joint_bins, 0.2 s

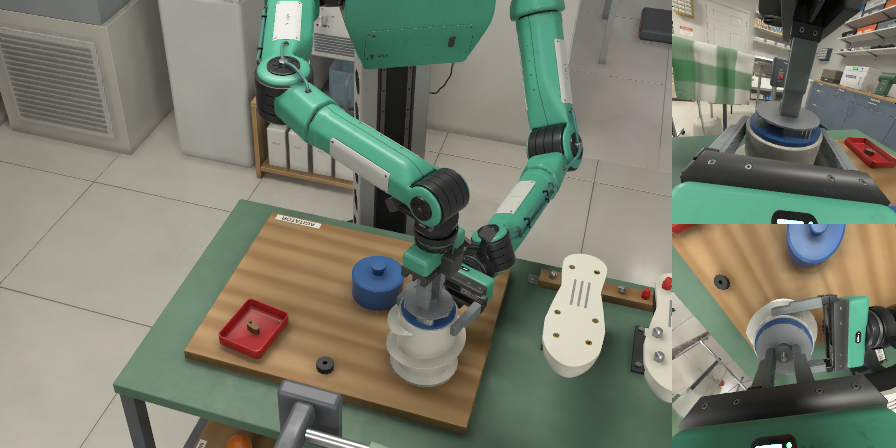R joints 87 12 -90 48 -92 87 -7, 780 -113 185, 0 0 -100, -68 74 0, 24. L joints 39 4 -45 66 97 -10 113, 778 -111 142, 68 -73 0, -73 -68 0, 98. Torso joints 656. Base. Camera 1753 -402 1184, -76 10 -64, 14 99 -1

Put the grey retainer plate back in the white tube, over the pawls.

128 128 128 128 128 128 128 0 128 128 128 128 128 128 128 185 128 128 128 128
